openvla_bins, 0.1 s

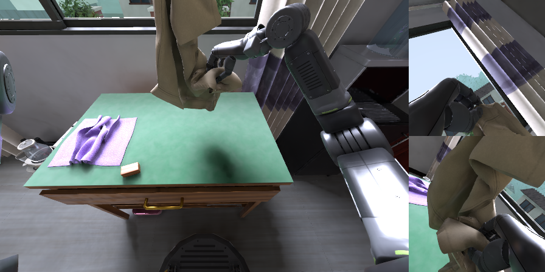R 39 -193 457, -24 48 84, -75 -64 15, 10, tips 20 41 122, 20 67 126, 4 64 125, -12 61 121, -29 63 111. L -63 -425 156, 47 -19 86, -29 89 36, 0, tips 18 -51 120, 21 -62 127, 3 -54 124, -13 -51 122, -27 -53 109. Base. Head 0 39. Camera 632, 0 -65 -76

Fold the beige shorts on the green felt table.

128 128 128 128 128 128 163 128 123 127 128 131 128 128 129 128 128 128 128 129 129 128 128 128 128 128 128 128 0 128 128 128 128 128 128 128 128 128 128 128 128 128 128 128 128 128 128 128 128
